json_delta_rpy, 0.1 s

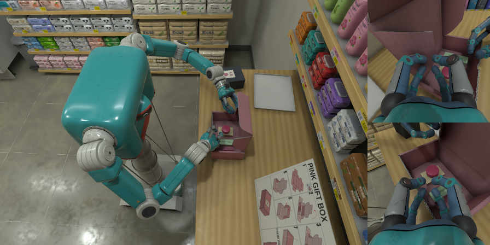R 445 -26 958, 42 75 -51, 42 -66 -63, 21, tips 0 -17 124, 17 0 123, 0 17 123, -16 0 123. L 528 91 1002, 50 -80 -34, -58 -60 55, 21, tips 0 17 123, 15 0 122, 0 -17 123, -17 0 123. Base. Camera 381 -563 1891, -9 54 -84, 99 9 -5

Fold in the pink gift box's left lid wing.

{"left": {"position": {"x": 6.0, "y": -5.6, "z": 0.1}, "rotation": {"roll": 0.6, "pitch": -1.8, "yaw": 2.8}, "grip": 0.16, "thumb": {"thumb_x": 0.0, "thumb_y": -0.4, "thumb_z": 1.0}, "index": {"index_x": 1.1, "index_y": 0.0, "index_z": 0.3}}}
